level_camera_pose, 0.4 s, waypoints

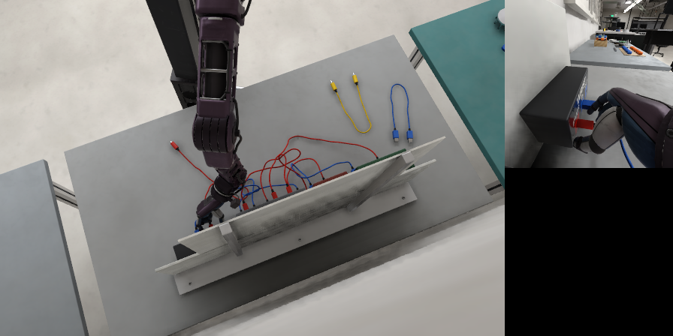R -142 1160 175, 13 79 -60, -98 3 -18, 28, tips 12 11 104, 12 68 105, 6 37 59, -8 35 51, -19 33 47. Base. Camera 2058, -2 95 30, 100 2 0
R464790294513579440402503482028t500500500i500500500m500500500r500500500l500500500 B500500500

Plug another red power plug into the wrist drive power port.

R462785301511579439401502485028m500500504r500500503l500499501
